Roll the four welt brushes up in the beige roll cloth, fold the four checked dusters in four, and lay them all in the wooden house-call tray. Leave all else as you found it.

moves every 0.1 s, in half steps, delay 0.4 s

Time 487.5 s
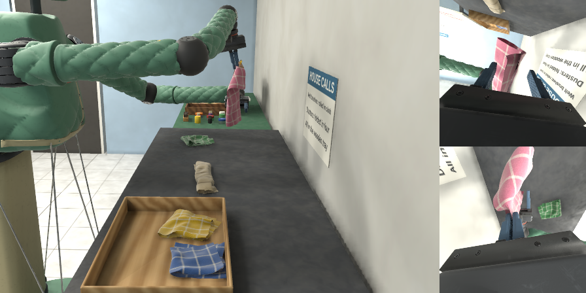C517 R516545683521597514403522491003e472522557 L520591685500517402600500500065e400589783

L499498498500500500495
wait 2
L497496497499500498495
hold
L499496498500500500495
hold
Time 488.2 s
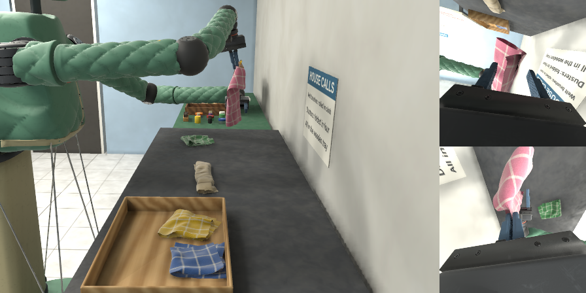C517 R516545683521597514403522491003e472522557 L520592684500517402600500500060e400589782

hold
L497496497500500500495
hold
L497496497502500499495
hold
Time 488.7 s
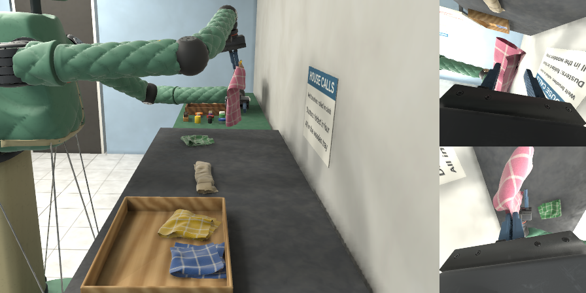C517 R516545683521597514403522491003e472522557 L520591685500517401600500500050e400589782

L499496498500500500495
hold
hold
L497498497500500500495
hold
